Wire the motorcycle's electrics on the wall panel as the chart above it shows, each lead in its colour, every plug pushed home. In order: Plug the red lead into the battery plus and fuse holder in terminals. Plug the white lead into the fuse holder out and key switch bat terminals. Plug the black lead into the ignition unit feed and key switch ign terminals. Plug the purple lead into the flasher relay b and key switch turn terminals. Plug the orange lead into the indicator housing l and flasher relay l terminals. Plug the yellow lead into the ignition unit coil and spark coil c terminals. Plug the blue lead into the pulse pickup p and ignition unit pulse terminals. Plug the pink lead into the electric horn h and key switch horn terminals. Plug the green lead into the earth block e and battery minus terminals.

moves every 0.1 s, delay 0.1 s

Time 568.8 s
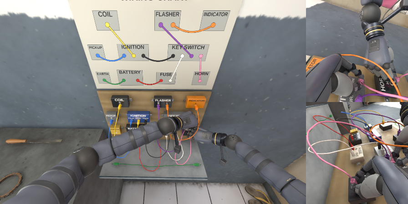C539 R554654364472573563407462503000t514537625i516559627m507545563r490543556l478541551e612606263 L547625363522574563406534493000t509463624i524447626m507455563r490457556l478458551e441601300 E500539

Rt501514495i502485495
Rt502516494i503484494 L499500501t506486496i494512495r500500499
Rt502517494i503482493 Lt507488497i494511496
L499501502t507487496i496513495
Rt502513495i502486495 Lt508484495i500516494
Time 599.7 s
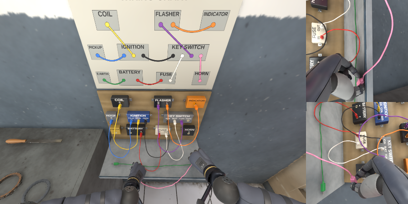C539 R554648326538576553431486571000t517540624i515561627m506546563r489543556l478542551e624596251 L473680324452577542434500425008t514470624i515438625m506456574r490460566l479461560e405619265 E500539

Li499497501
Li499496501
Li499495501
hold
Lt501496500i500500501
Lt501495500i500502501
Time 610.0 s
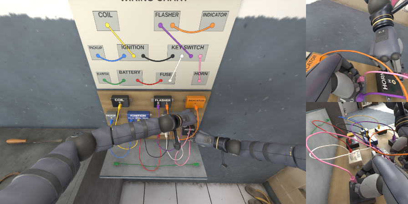C538 R554654361467568565410456501000t517540624i515561627m506546563r489543556l478542551e618574285 L547625368521575563407535491000t516464624i517444625m507455563r490457556l478458551e440589308 E500539

R499503509e490494514
R500503506
hold
hold
hold
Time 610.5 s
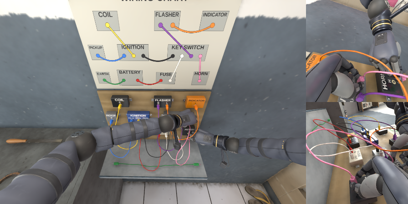C538 R554655363465568564410456498000t517539624i515561627m506546563r489543556l478542551e614572289 L547625368521575563407535491000t516464624i517444625m507455563r490457556l478458551e440589308 E500539

hold
hold
R499502504
R499503505
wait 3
R500501503
R500500503
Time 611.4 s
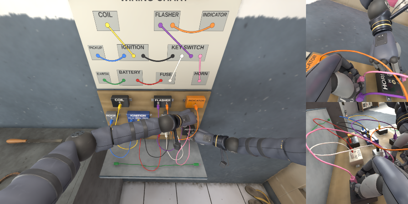C538 R554655364465568564410456498000t517539624i515561627m506546563r489543556l478542551e614572290 L547625368521575563407535491000t516464624i517444625m507455563r490457556l478458551e440589308 E500539

R500500504
R500501504
R500502505
R500502505e496497505
R500502506
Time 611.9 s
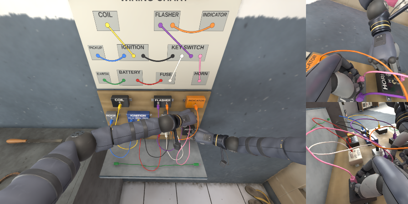C538 R554655364465568564410456498000t517540624i515561627m506546563r489543556l478542551e614572290 L547625368521575563407535491000t516464624i517444625m507455563r490457556l478458551e440589308 E500539

R500501507
R500502506
R500502507t501519492i504478492e495497506
R501502507t501522491i504475490e496497505
Rt501525489i505472488
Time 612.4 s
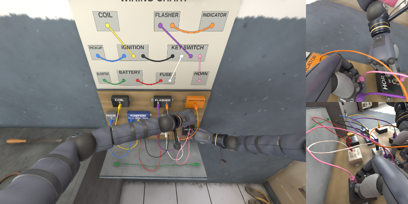C538 R554655366465568564410456498000t518540624i516561627m506546563r489543556l478542551e612571293 L547625368521575563407535491000t516464624i517444625m507455563r490457556l478458551e440589308 E500539

Rt501527487i503469486
Rt501530485i500467483
Rt503531484i505465483
Ri506466483
hold
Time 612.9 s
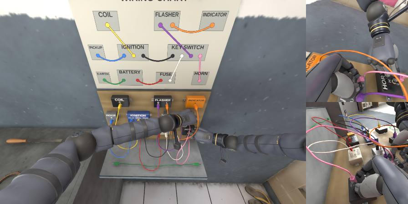C538 R554655366465568564410456498000t517540624i516560627m506546563r489543556l478542551e611571293 L547625368521575563407535491000t516464624i517444625m507455563r490457556l478458551e440589308 E500539

hold
R501502507
R503502508
R503502510e493497507 L494503512
R502503511e491496509
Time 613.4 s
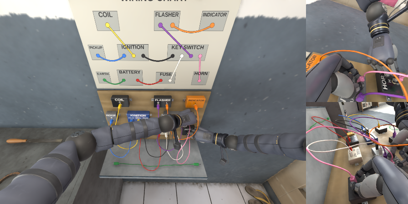C538 R555655367464568564410456498000t518541624i517561627m506546563r489543556l478542551e611571294 L547625368521575563407535491000t516464624i517444625m507455563r490457556l478458551e440589308 E500539

R502502512e491497509
R503502514e491499509
R503503515e491499508
R503503515500501499500e492499507
R503503516t501528486i506464482e492499506
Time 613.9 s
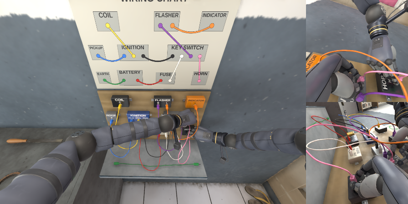C538 R555655368464568563411455497000t518541623i517561627m506546563r489543556l478542551e607569298 L547625368521574563407535491000t516464624i517443625m507455563r490457556l478458551e440589309 E500539

R502503515e492499506
hold
hold
R500502508t501522490i505472488e504501496 L497502506t501478491i503523489
R498500503t500508497i501490497e509501493 L499501501t500492498i501508498
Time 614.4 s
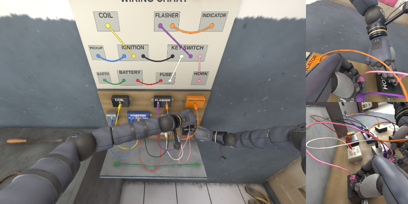C538 R555655369464569563410456496000t518541624i516561627m506546563r489543556l478542551e605568300 L547626368521574563407534491000t516464624i517443625m507455563r490457556l478458551e440589309 E500539

R498499502t500499500i500501500e509501492 L500500500t501501500i500499500
R498498501t500499500i500502500e506502495 L499499499t500502500i499498500
R499495499t500498500i500504500e507499494 L498495497t500503500i499497500
R501492494500502500500t500497500i500505500e512496490 L498492493t500503500i499497500
R502490482499504501500t499493499i500504499m500498504r500498503l501498503e520494482 L498493482499497501500t500504500i499496499m500500502r500500503l500501501
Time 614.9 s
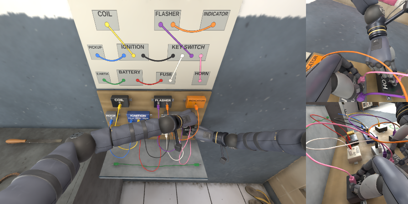C539 R555654366465569564410456498004t518536624i515564627m506546563r489543556l478542551e609568294 L547624365520574564406534490005t516467624i517440626m507455563r490457556l478458551e439590306 E500539

R501492468499507502500t498492500i500501499m500499504r500499503l501497504 L497497469499494501500t499503500m500501507r500501504l501502505
R501495455499510502500t497494500i499499499m500500505r500498506l500499504 L497501456499491502500m500501505r500502507l500501504
R500497447498512502500t498498500m500500503r500499503l500499502 L496504448498489503500i499499500l500501503e502527483
R498498443498513502500t499500500i500498499m500498505r500500502l500500502 L496506445498487503500m499501504r500500503l500500502e507526482
R497499444498514503500i500498500r500500502 L494507446498487503500r500500502e510526481
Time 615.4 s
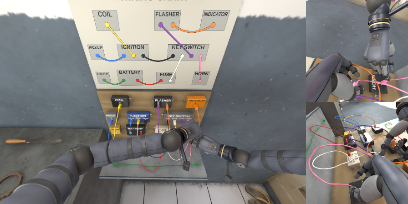C539 R556651346474570567413454515011t515529624i515566626m506544568r490541561l478540555e624567278 L544624345509577564408531476009t515471624i515436625m507456569r490459563l478460556e438600301 E500539

R497501450498515502500m500499504l500500502 L489509452498486503500r500500502l500500502e510525481
R497502460498515501500r500500502 L483511460498485503500m500500502e508522482
R498504473498516500500r500500502l500500502 L474515474497484503500m500499502r500501502l500500502
R499506485498517499500m500501501l501500502 L466519485497484504500
R500508492498519499500m500501501r500500502 L460521493497483505500l501500501
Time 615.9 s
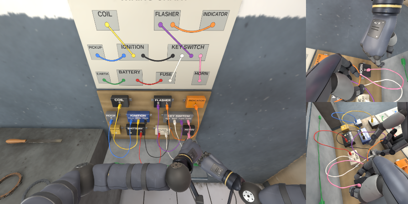C539 R555652325492572569422453540009t515529624i515564626m506542573r490541564l478540558e631571261 L534630325489579560417525451009t515471624i515436625m506457573r490460566l478460558e441612291 E500539

R499508495498519498500m500501501r500499501e491515512 L458521496497483504500
R500508495498519498500l500499501e489516515 L458521497497483504500l501501501
R500508496498519498500r500499501 L458521497497483504500
R500508495498519498500 L458521497497482504500e485507488
R500507496498519498500 L458520497497482504500
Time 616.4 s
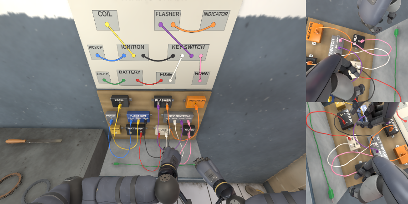C539 R557656322518574564439457567010t515529624i515564626m506543574r490540566l478539560e627579266 L512641322467581548435517426009t515471624i515436625m506457574r490460566l479461560e433619282 E500539

R500508497498519498500 L458520497497483504500
R499508498498519497500 L457521498497484504500
R500508499496518496500 L455522500497484504500e480503488
R500509501494517496500 L453522502497484504500e477500489
R501511504492516495500 L451522504497485503500e475499488
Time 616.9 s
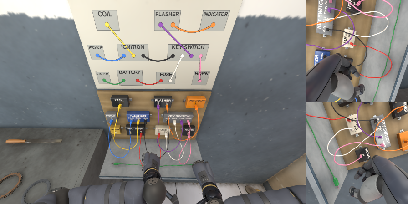C539 R558660320541576550463464586010t515529624i515564626m506543574r490540566l478539560e618591272 L488652321449580531459509409009t515471624i515436625m506457574r490460566l479461560e423621275 E500539

R500511505491515495500 L449522505497486503500e473498487
R500511505491514495500 L448523505498486503500e474497487
R501511506491514495500 L449522505498486503500
R502511509491514495500 L453521508498487503500
R501510514490513495500 L458519514498489503500
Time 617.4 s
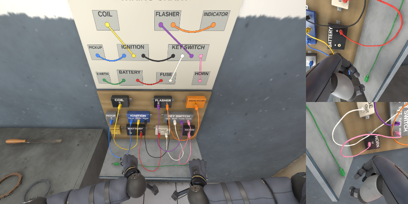C539 R559667322559578524486481597010t515529624i515564626m506543574r490540566l478539560e609598278 L460664322439579512484503401009t515471624i515436625m506457574r490460566l479461560e410620268 E500539

R501510524489510497500e481502517 L468516524498491502500
R501508532489507498500e483497519 L478512531499493501500
R500506529492505499500 L488508528499495501500
R500504521495503500500 L495505520
R501501510497501500500 L499501510
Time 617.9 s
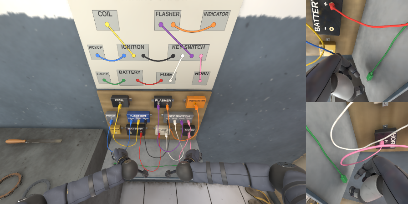C539 R560671333564576501501499600010t515529624i515564626m506543574r490540566l478539560e599600286 L447671334436577501498500400009t515471624i515436625m506457574r490460566l479461560e408618269 E500539

hold
hold
hold
hold
hold
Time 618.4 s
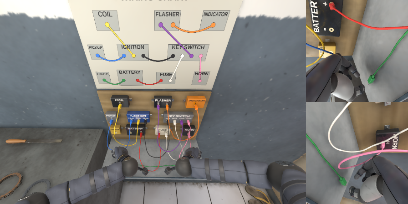C539 R560671335564576499501500600010t515529624i515564626m506543574r490540566l478539560e598600287 L447671336436577501498500400009t515471624i515436625m506457574r490460566l479461560e408618271 E500539

L500500500
R500499498
hold
R501499499
hold
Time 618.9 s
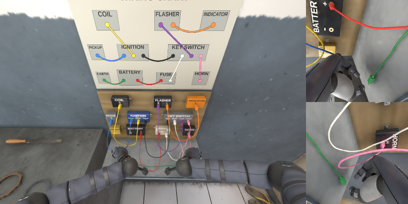C539 R560671335564577499501500600010t515529624i515564626m506543574r490540566l478539560e599600287 L447671336436577501498500400009t515471624i515436625m506457574r490460566l479461560e408618271 E500539

hold
R500504500500501500500 L501504499500498500500
R500510501500502500500 L501510499500496500500
R500516501 L501516499
R501518500 L500518499500498500500e506503500
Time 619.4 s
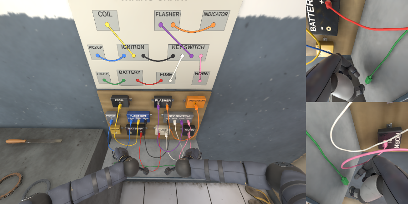C539 R560674335564576498502500600010t515529624i515564626m506543574r490540566l478539560e598601287 L447674336436577499501500400009t515471624i515436625m506457574r490460566l479461560e410619271 E500539

R501516499 L500516499
R500512500 L500512500
R500507500
L500502500
R500501500500500500500 Lt501497500i500502500
